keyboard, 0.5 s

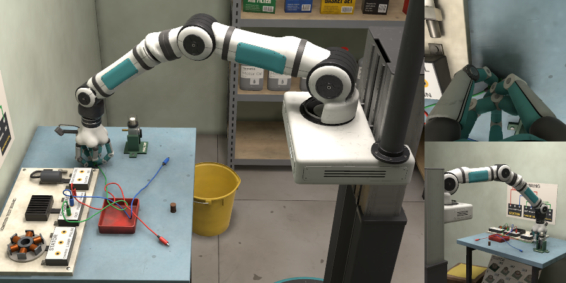R -364 1142 1517, -7 100 -6, 76 9 64, 10, tips 0 -6 136, -15 5 115, 7 15 134, -8 15 134, 21 8 89. Base. Camera 1145, 1 57 82, 100 -1 0

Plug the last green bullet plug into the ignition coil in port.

> r24 x10
